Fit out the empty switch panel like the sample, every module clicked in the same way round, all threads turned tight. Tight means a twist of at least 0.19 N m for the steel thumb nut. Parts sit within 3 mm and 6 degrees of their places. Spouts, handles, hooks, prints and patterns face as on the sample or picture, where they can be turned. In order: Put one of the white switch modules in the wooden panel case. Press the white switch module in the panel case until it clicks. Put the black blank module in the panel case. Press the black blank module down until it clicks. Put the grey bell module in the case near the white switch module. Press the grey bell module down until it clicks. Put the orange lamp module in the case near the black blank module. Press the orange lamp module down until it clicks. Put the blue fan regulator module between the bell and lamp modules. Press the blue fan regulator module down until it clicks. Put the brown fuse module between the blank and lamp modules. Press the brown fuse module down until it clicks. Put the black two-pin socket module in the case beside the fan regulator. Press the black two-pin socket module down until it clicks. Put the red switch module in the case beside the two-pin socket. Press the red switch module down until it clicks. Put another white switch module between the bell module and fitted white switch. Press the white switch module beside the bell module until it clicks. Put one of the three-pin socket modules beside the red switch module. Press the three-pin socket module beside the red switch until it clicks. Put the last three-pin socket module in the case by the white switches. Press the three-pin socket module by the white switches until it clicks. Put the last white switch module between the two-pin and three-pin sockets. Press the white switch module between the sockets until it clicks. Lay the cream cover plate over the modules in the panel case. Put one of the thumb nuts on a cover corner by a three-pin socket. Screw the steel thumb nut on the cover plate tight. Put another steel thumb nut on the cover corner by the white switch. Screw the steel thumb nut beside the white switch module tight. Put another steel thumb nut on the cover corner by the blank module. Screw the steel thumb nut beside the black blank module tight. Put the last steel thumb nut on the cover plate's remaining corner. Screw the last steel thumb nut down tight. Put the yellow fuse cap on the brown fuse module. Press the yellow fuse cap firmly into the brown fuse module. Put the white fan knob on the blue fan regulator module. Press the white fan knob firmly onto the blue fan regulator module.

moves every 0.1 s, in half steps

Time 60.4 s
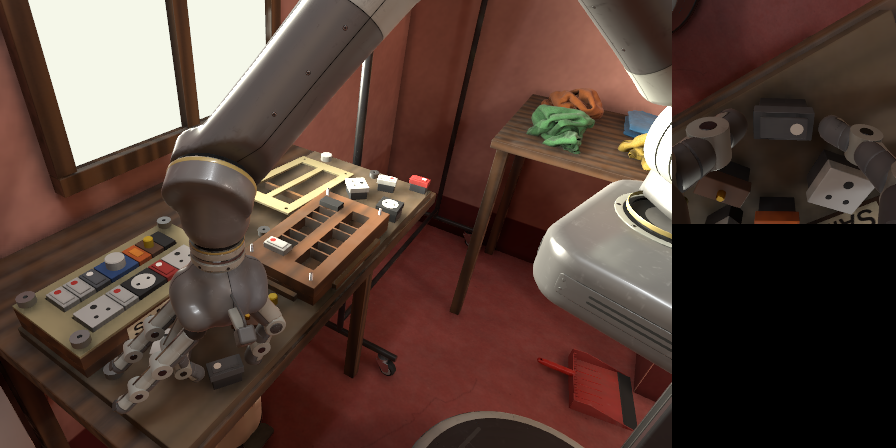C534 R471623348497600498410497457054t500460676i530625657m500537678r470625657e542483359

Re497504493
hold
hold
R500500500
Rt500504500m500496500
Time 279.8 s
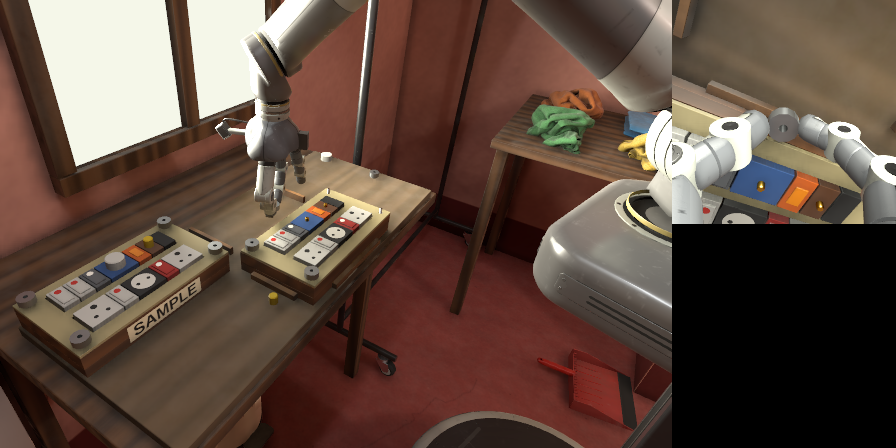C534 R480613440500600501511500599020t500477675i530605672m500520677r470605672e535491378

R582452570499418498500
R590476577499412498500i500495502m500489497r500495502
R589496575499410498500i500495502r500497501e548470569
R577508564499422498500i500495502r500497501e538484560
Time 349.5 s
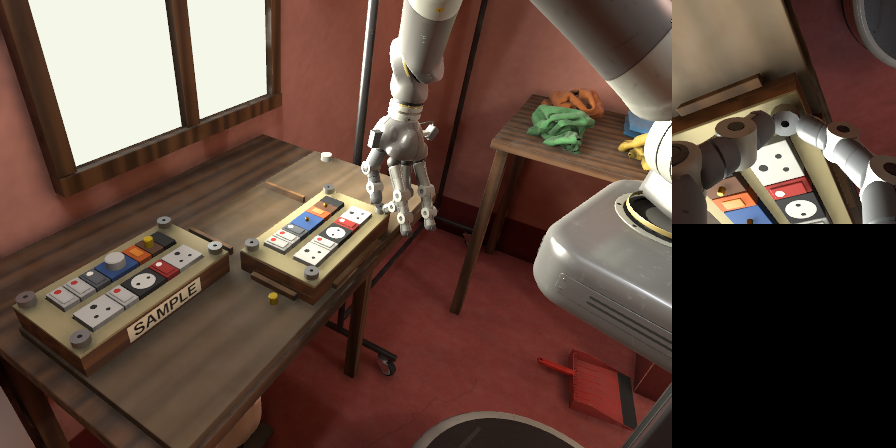C534 R533615444491599496553501416015t500481675i530610668m500519678r470611668e536489367

hold
R499504498500496500500t500501500m500497499
R499502498500488500500t500499500m500499500
R500496500501470502500t500498500m500502500
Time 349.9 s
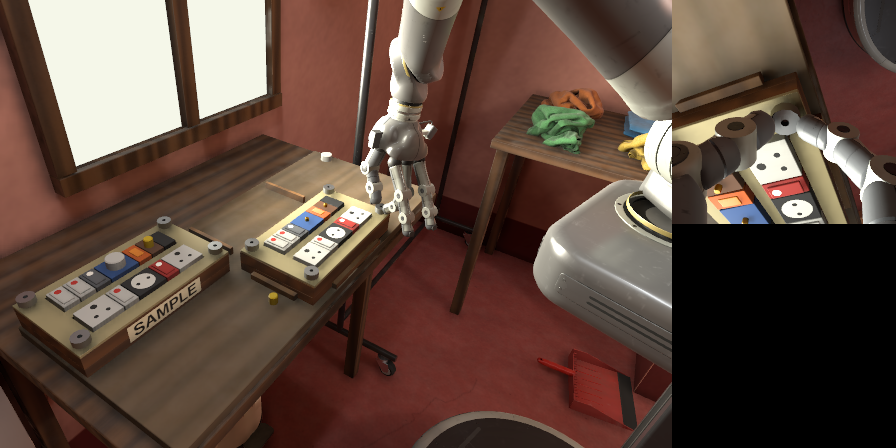C534 R533614444491599495559502419016t500481675i530610668m500520678r470611668e537488367

R500492500504448502500t500497500m500503500
R502492499507418502500t500496500m500504500
R502494499509396505500t500495500i500505497m500503500r500505497
R503496500509386505500i500509493r500509493
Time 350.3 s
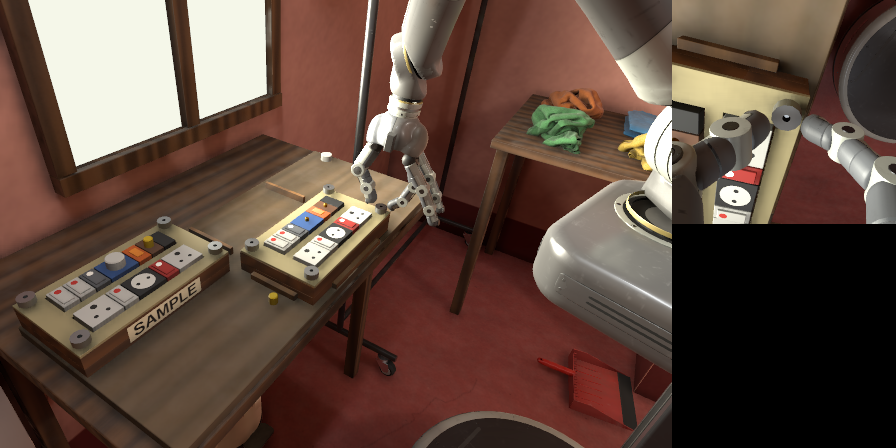C534 R533613444491599495596508473024t500476675i530613666m500524678r470614666e543480372

R503498500509386505500t500496500i500510492m500501500r500510492e538464534
R500498500511386507500i500508493r500505495
R500500500511386507500t500498501i500506495r500508493
R501500502511386504500i500504497
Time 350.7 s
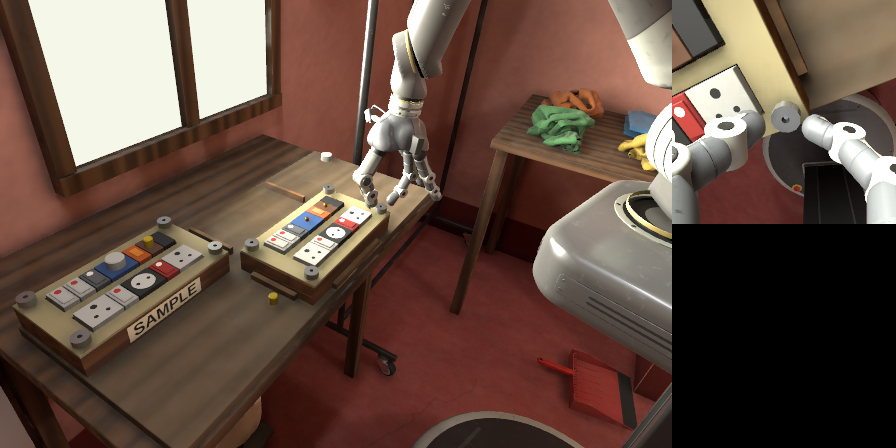C534 R533613444491599495581510557028t500473675i530623659m500524678r470618663e552473380

R500500500511388504500
R499500498511388507500i500501499r500503497
R502498499511386507500r500505496
R501498502509386505500r500503497
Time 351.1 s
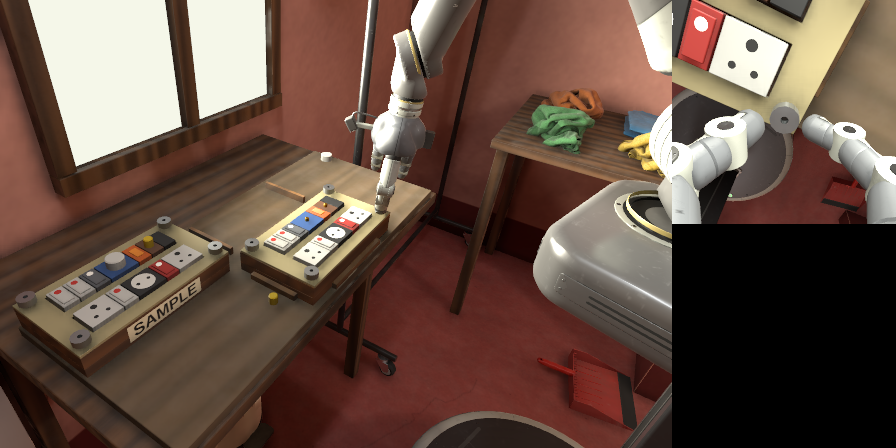C534 R533613444491599496519506598028t500473676i530623659m500524678r470619662e561467388

R500500500509386505500i500503497r500503497e527488530
R500500500509386505500r500505496
R502500499509388505500r500505496
R501500502511388507500
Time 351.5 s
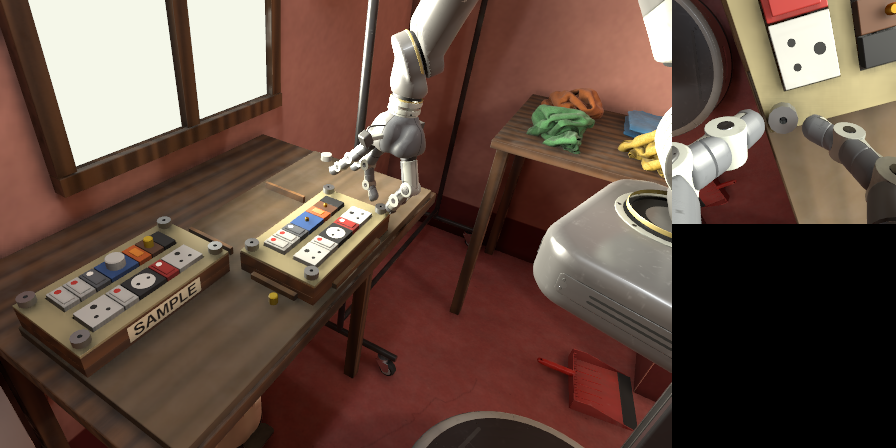C534 R533613444491599495429497570028t500473676i530622659m500524678r470622659e567465395

R501500502511386507500
R500500500509386505500
R500500500511386504500r500501499
R500500500512388506500e525498521
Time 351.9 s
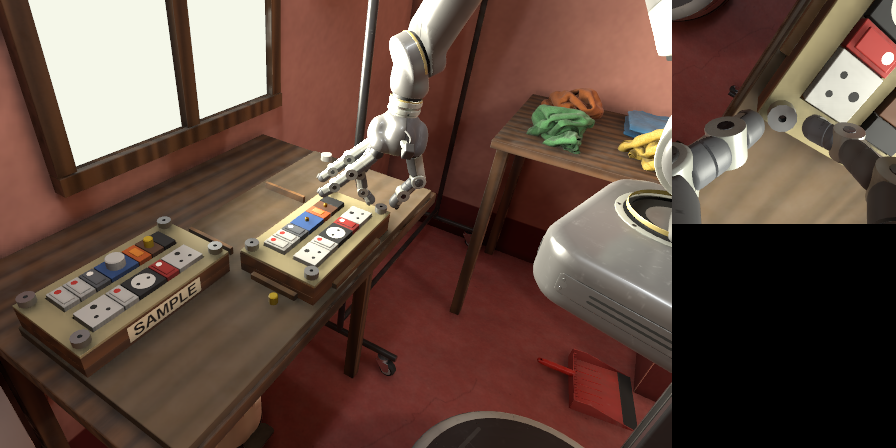C534 R533613444491599495400491500028t500473676i530622659m500524678r470624657e574464402

R500500500511388507500
R502502499509386505500
R501504502509386505500
R500506500509388505500
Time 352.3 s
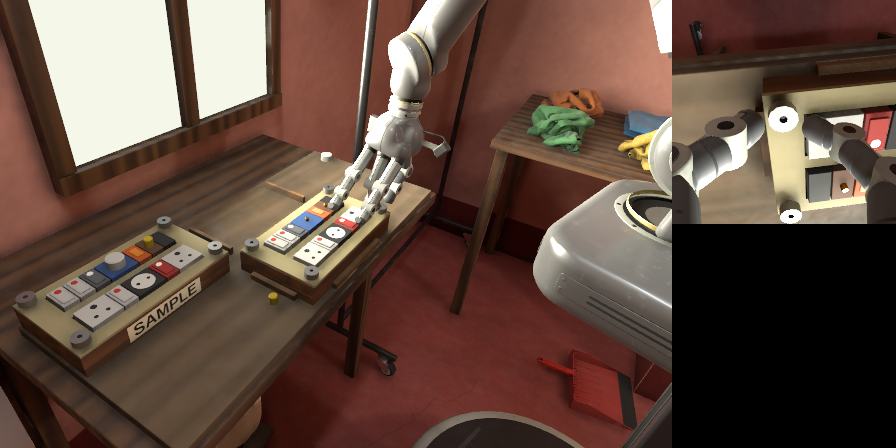C534 R533613444491599495437490423028t500473676i530622659m500524678r470625657e580464408

R500510500509392505500e517506527
R500510500509410505500
R500508500505436503500
R500502500504466502500
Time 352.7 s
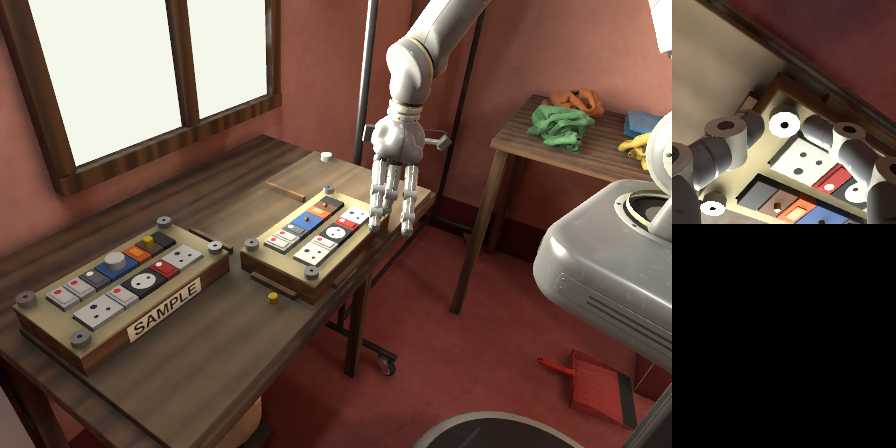C534 R533615444491599495500495400028t500473676i530622659m500524678r470625657e584465413

R500500500501490502500
hold
R500500500
Rt500505500i500503498m500497500
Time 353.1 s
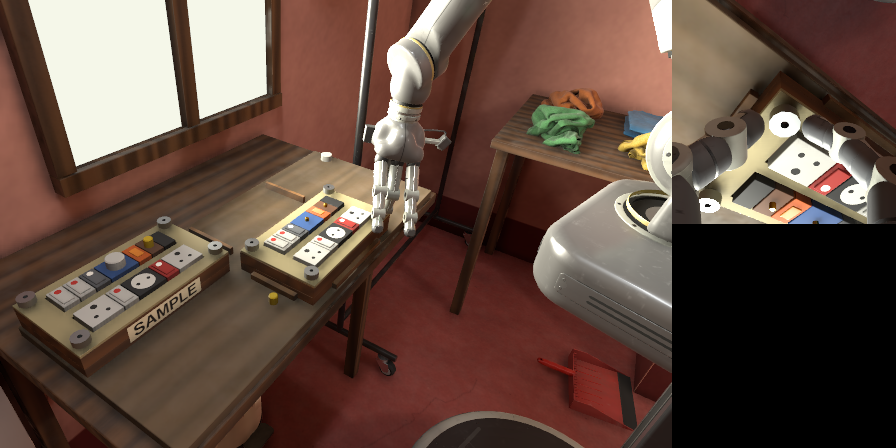C534 R533615444491599495505496400028t500473676i530622659m500524678r470625657e584465414

Rm500496500
R500500500500502500500t500505500m500496500
Rt500505500m500496500
R500500500500504500500t500502499m500497499r500499501
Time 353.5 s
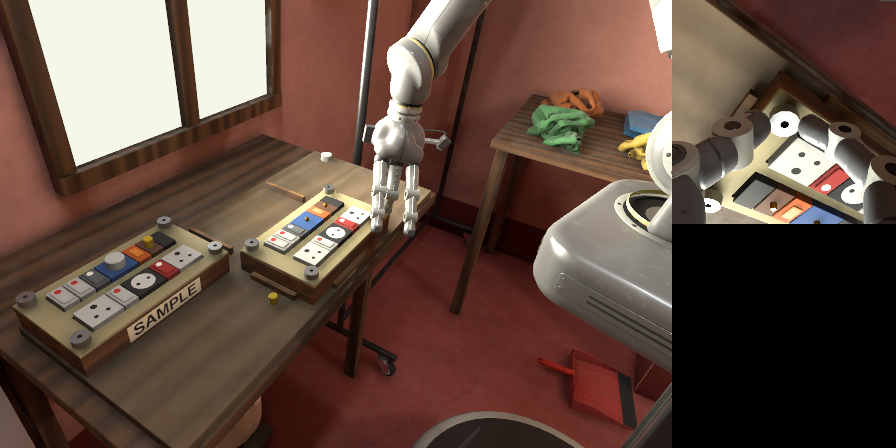C534 R533615444490599495504495400020t500478676i530624657m500521678r470625657e584465413

Rt500505498i500495504m500492497r500496503
R500500500499506498500t500508497i500493506m500487495r500493506
R500500500497526497500t500509497i500493506m500487495r500493506
R500500500496550498500t500509497i500492506m500487496r500492506
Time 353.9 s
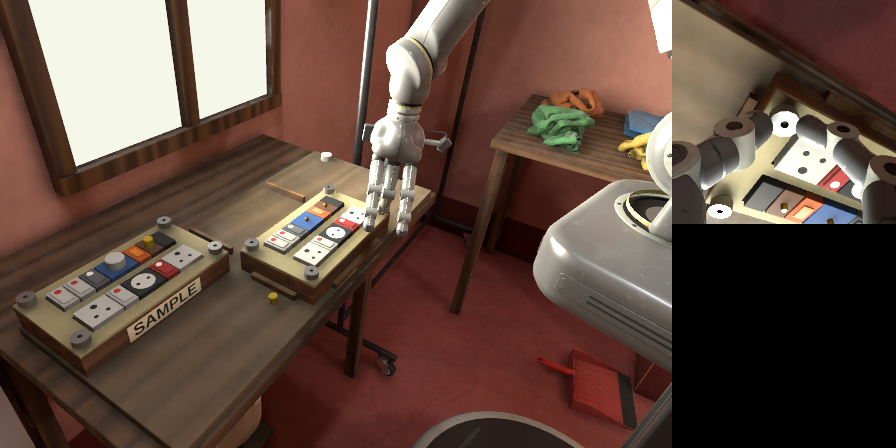C534 R533615444491599495489494401016t500479676i530618662m500519677r470618662e583465413

R500500500492580496500i500492506r500492506
R500500500491604495500t500506498i500492506m500492498r500492506
R500502500491612495500t500504499i500492505m500495499r500492505e468498469
R502500499491614495500r500496503
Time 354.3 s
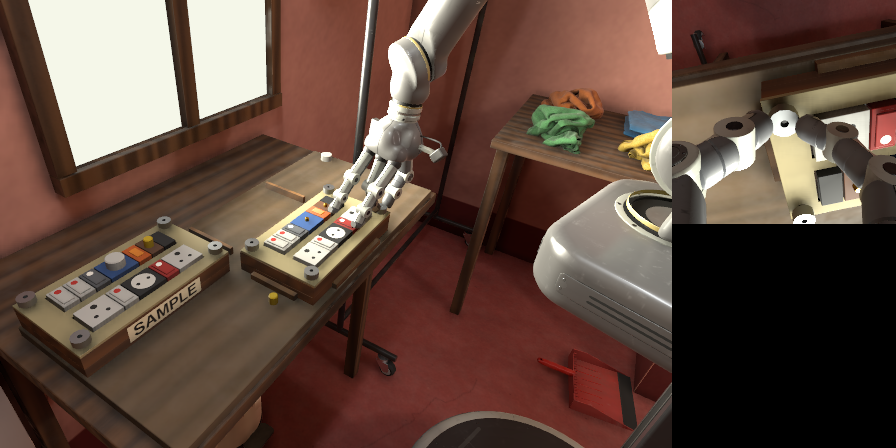C534 R533615444491599495429490430016t500479676i530610668m500519677r470610668e578464408

R500500500489614493500i500498501r500499500
R500502500488614494500
R499502498488614494500i500503499m500493498r500501499
R499502498489614493500
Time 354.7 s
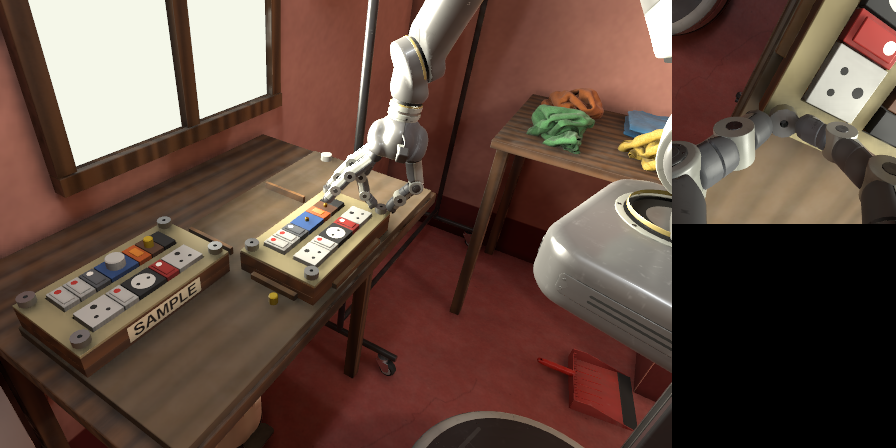C534 R533615444491599495403492522017t500479676i530609669m500519678r470609669e572465402

R499502498489612493500e464508465
R500502500491612495500t500505498i500501499m500494498r500501499
R500502500491614495500i500503498
R500502500489614493500
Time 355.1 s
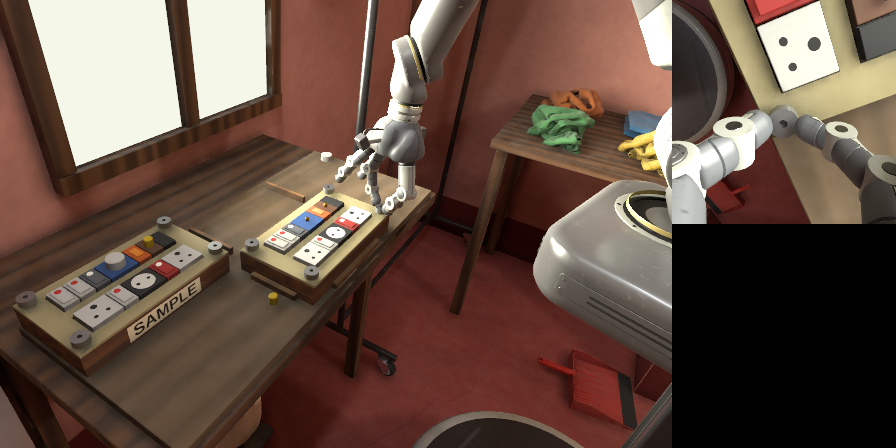C534 R533615444491599495445499583016t500479676i530611668m500518677r470610668e565466395

R500502500489614493500i500501499
R500502500489614493500i500501499
R500502500491614495500e461518465
R502504499491614495500i500499500
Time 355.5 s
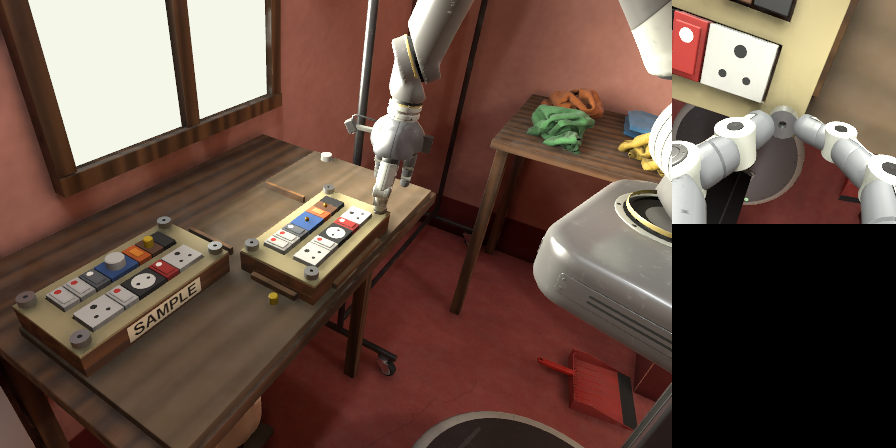C534 R533615444491599495539508592014t500481675i530613666m500518677r470610668e557470388

R500504497488614494500
R500504497488614494500
R502504496489614493500i500499501e456534458
R502504493489614493500
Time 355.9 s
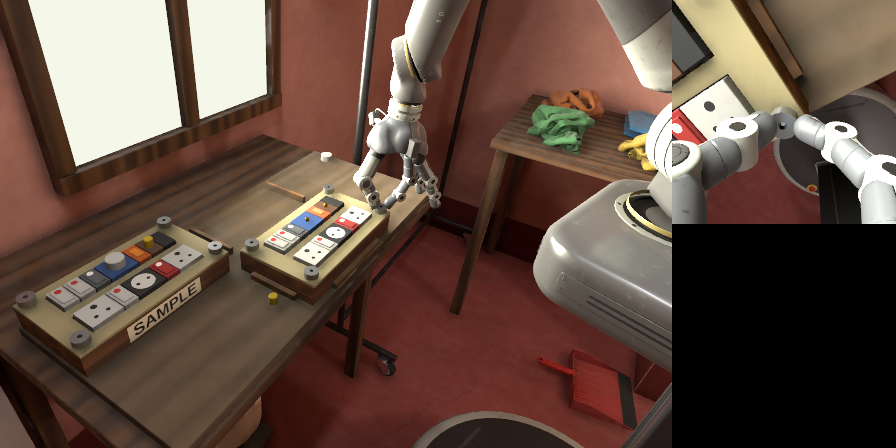C534 R533615445491599495592511538012t500483674i530611667m500518677r470610668e549475380

R499504496489614493500
R500506497488614494500
R499506496488614494500
R496504495491610495500
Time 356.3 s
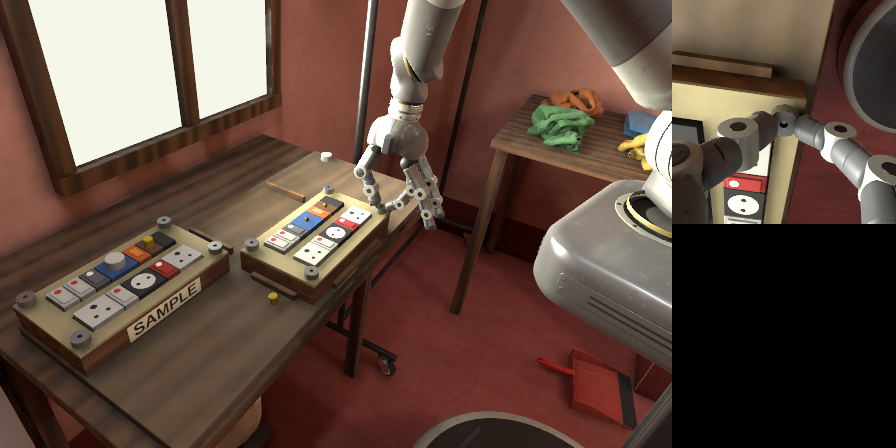C534 R533614444491599495583505444011t500483674i530610668m500517677r470610668e540483371

R499506498492590496500
R499506498493564498500e474536480
R496506498496534498500
hold
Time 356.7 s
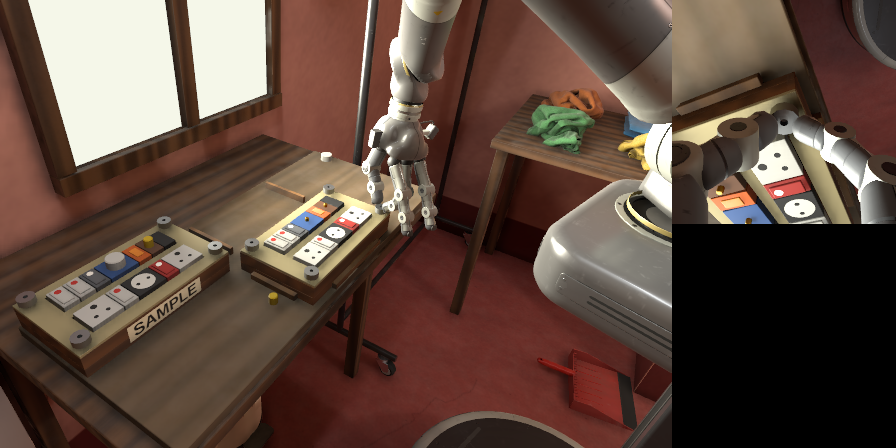C534 R533614444491599496553501415010t500483674i530610668m500516676r470610668e535490366

hold
hold
R498506501500496500500t500500501i500501499m500497500r500502499
R498504501502490499500t500496501i500507495m500502501r500507495
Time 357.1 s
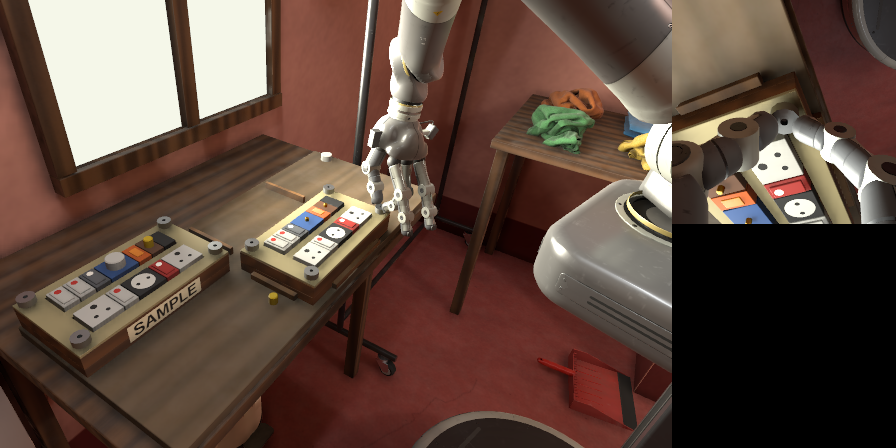C534 R533614444491599496555501416010t500483674i530611668m500517677r470611667e535490366

R500500500503474497500t500491502i500512490m500507502r500511492
R499496498505454496500t500490501i500513490m500508501r500512491
R502496499506432495500t500492501m500508501r500509493
R502498499509416495500m500504500
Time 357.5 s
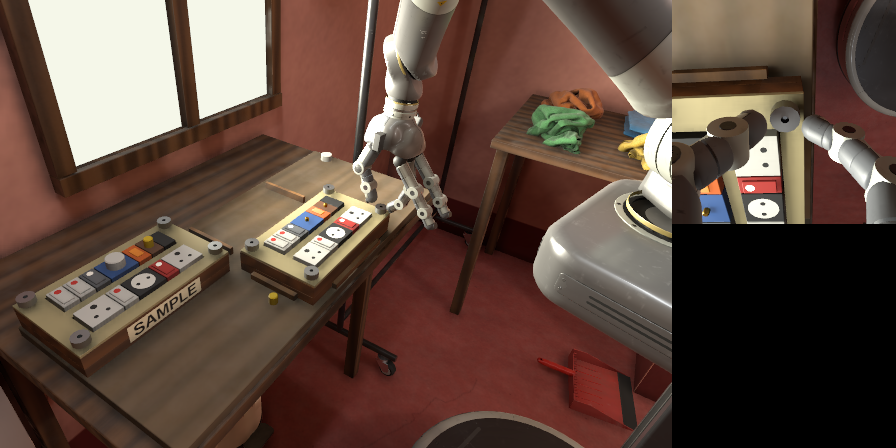C534 R533613444495600497583502445027t500474676i530624657m500525678r470624658e538487366

R500506500506426495500m500501500
R500514500503446495500
R498514501503472495500
R499510498
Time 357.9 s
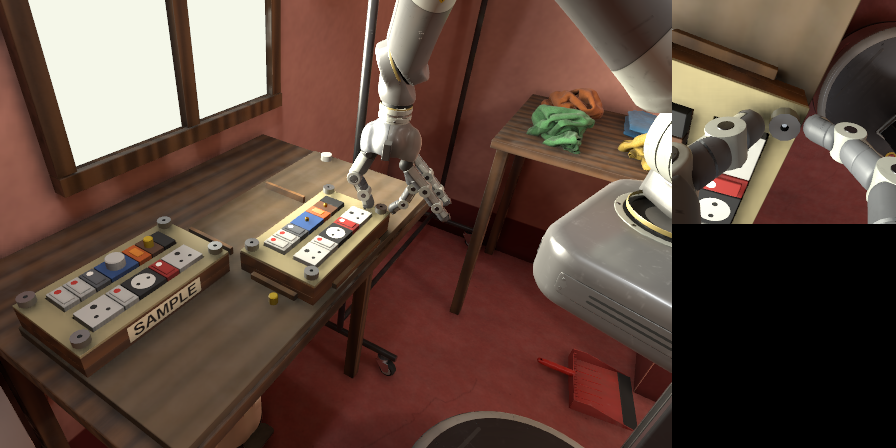C534 R532616444500600499597500476029t500473676i530625657m500525678r470625657e539485368

R500506497502500499500
hold
R501500502
hold
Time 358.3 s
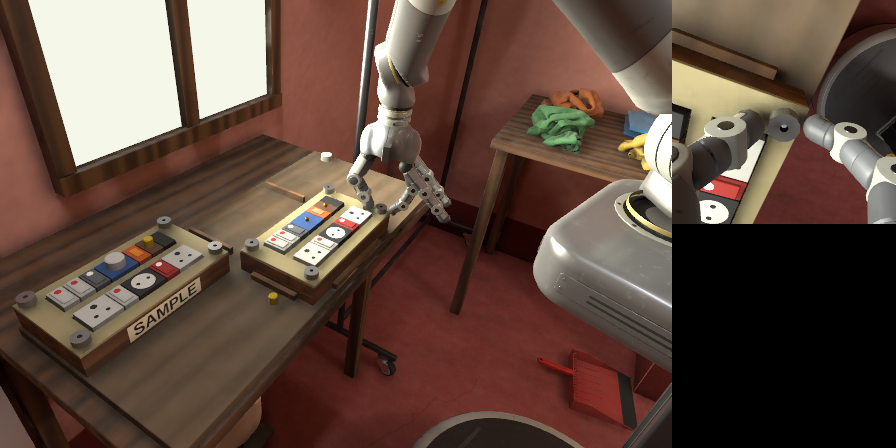C534 R532616444500600500597500476029t500473676i530625657m500525678r470625657e539485367

hold
R500500500t500504500m500496500
R500500500500502500500t500505500m500495500
R500500500500504500500t500505500
Rt500505500m500495500
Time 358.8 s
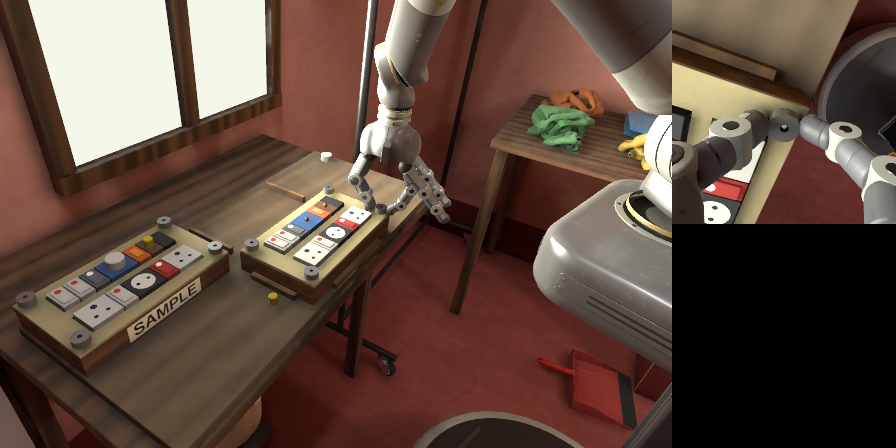C534 R532616444500600500597500474022t500477676i530625657m500522678r470625657e539485367

R500500500500502500500t500501500m500499500
R500500500500504500500t500512496i500498502m500482493r500497502
R500500500500512500500t500523489i500494505m500464482r500494505
R500500500500520500500t500532483i500493506m500453471r500493506
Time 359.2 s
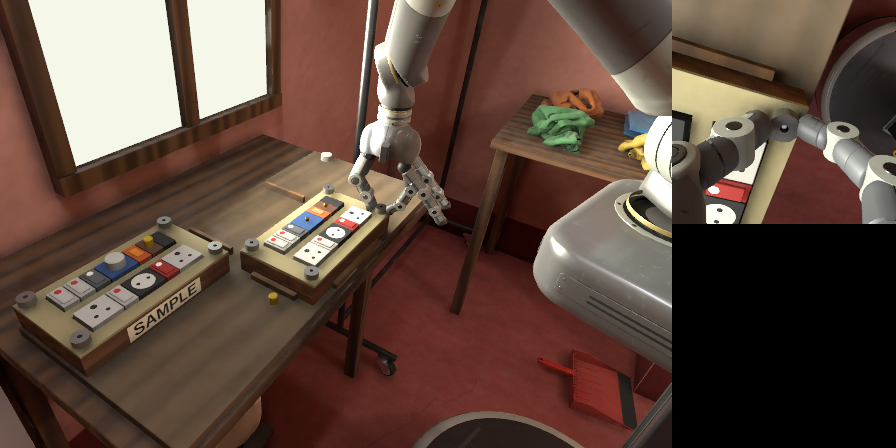C534 R532616444500600500595500468017t500479675i530621660m500519677r470621660e538486367

R500500500500530500500i500492506r500492506
R500498500500538500500t500531484i500492506m500453472r500492506
R502498499500542500500i500492506r500492506
R502498499500542500500i500492505r500492505
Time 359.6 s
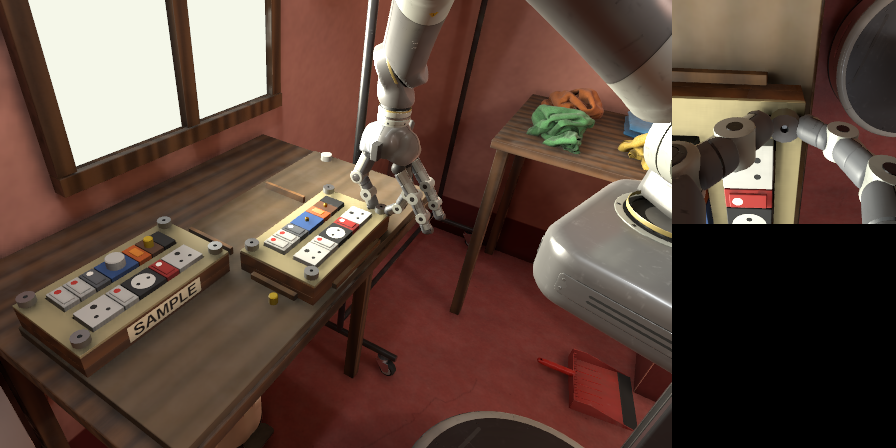C534 R532617444500600500582500443016t500480675i530612667m500519677r470612667e536490364

R500498500500534500500i500492505r500492505
R500498500500524500500i500492505r500492505
R500498500501514502500i500492505r500492505
Ri500492504r500492505
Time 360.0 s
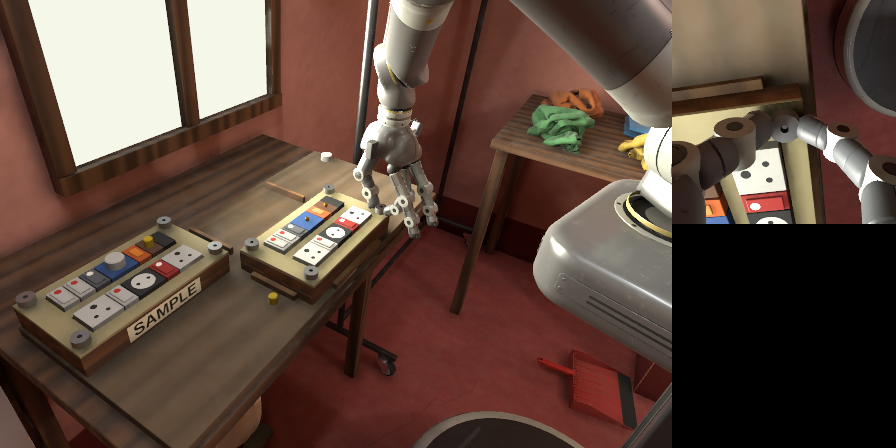C534 R533617444500600500572500431016t500480675i530603673m500519677r470602673e534492362

R500498500500500500500
hold
Ri500496502r500499500
hold
hold
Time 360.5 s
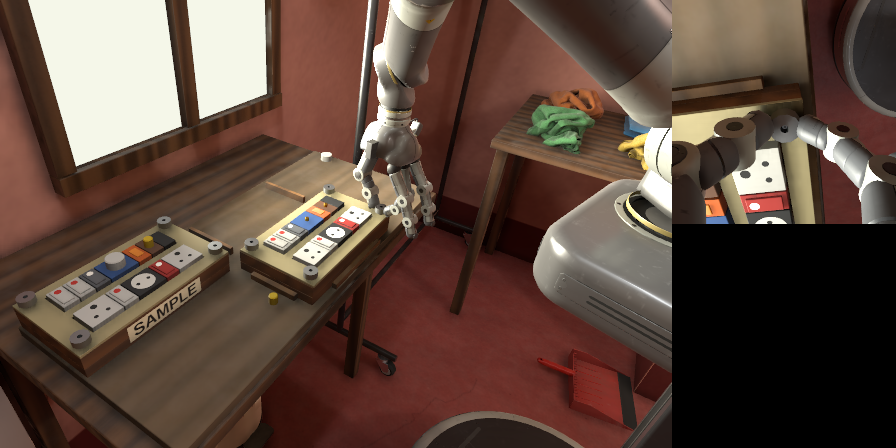C534 R532617444500600500573500431016t500480675i530596676m500519677r470598675e534492362

Rr500498500
R500496500
Rr500497501
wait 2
R500496500500508500500
R500496500500514500500
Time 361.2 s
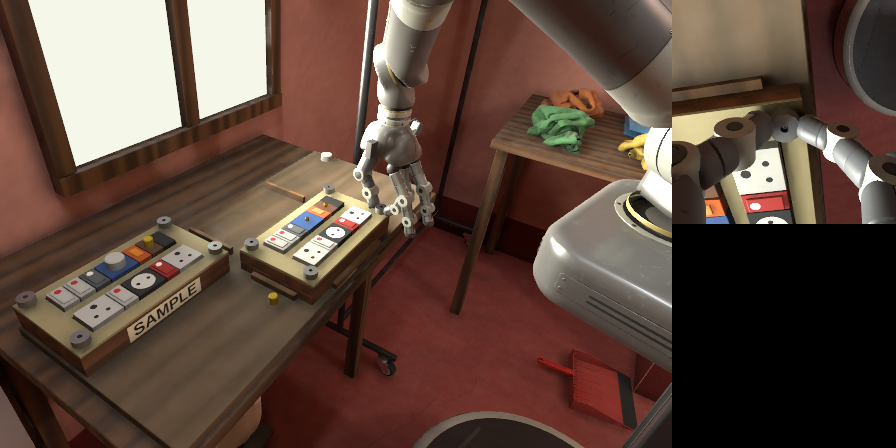C534 R532616444500600500571499430016t500480675i530595676m500519677r470594676e534492362

R500498500501514502500
R500496500501514502500
hold
hold
